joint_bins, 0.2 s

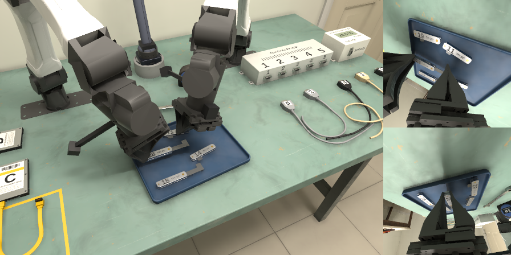R joints 22 16 105 49 67 -66, 379 -139 885, -1 41 -91, -100 0 1, 14. L joints 42 26 93 41 80 50, 342 -35 894, 14 -35 -93, -9 93 -36, 0. Camera 774 -198 1363, -64 30 -71, 41 91 1

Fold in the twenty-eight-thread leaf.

128 124 124 133 128 128 13 127 129 131 124 128 127 0
